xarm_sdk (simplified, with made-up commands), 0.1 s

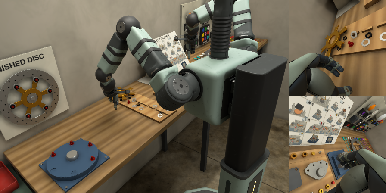R 454 -301 1068, 0 0 -100, 62 -79 0, 81, tips 13 -10 103, 18 89 104, 3 90 105, -11 90 102. L 503 214 920, 1 0 -100, -84 54 -1, 31, tips 13 -18 105, 20 -61 105, 6 -61 105, -8 -34 55. Base. Camera -392 672 1511, 71 -51 -49, -62 -78 -8
right.set_servo_cartesian([453.8, -301.2, 1068.2, -179.7, -0.1, 38.2])
right.set_gripper_position(850)
right.move_thumb(12.5, -10.3, 103.3)
right.move_index(17.7, 89.0, 104.3)
right.move_middle(3.3, 89.6, 105.3)
right.move_ring(-10.5, 89.9, 102.2)
left.set_servo_cartesian([502.6, 213.8, 919.8, -179.5, 0.6, -122.8])
left.set_gripper_position(322)
left.move_thumb(12.6, -17.6, 104.7)
left.move_index(20.2, -60.7, 104.9)
left.move_middle(5.6, -60.9, 105.1)
left.move_ring(-8.3, -33.8, 55.2)
base.move(0.0, 0.0, 0.0)

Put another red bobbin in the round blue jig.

right.set_servo_cartesian([453.8, -301.3, 1068.2, -179.8, -0.1, 38.2])
left.set_servo_cartesian([528.7, 166.7, 919.1, -179.6, 0.1, -129.8])
left.set_gripper_position(327)
left.move_thumb(12.7, -17.7, 104.7)
left.move_index(20.2, -60.8, 104.9)
left.move_middle(5.5, -60.9, 105.8)
left.move_ring(-8.3, -33.4, 55.0)
base.move(-0.1, -0.2, 0.0)
